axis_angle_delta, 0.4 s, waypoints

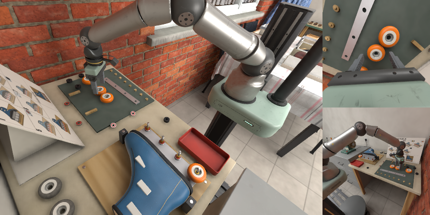R 485 -481 48, 0 0 -100, 78 63 0, 75. Base. Camera 761 102 526, -59 -43 -69, -69 71 14

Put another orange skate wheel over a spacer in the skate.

position: 0.0 -0.1 -2.2
base: 0.0 0.0 0.0
